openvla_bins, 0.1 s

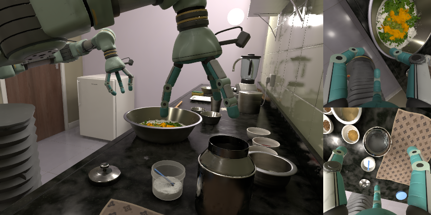R 86 -5 436, 17 96 22, -55 28 -79, 142, tips 0 -82 146, 71 41 147, -71 41 147. L -178 -79 966, 29 95 11, 90 -22 -38, 66, tips 0 41 147, 36 -21 147, -36 -20 146. Camera 341, 4 -97 -24

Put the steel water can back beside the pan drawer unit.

128 127 128 128 128 128 255 128 128 128 128 128 128 128 128 128 128 128 128 128 128 128 120 128 128 128 128 128 128 128 128 128
